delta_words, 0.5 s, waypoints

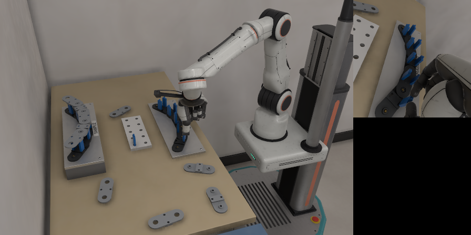R 32 759 1052, 1 99 -14, 4 14 99, 4, tips 24 48 155, 25 83 157, 9 64 89, -14 61 80, -31 59 73. Base. Camera 828, 0 55 83, 100 0 0

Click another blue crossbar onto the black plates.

R left 2 down 12 cw 2 close 4t502509496i501493497m500500500r500500500l500500499
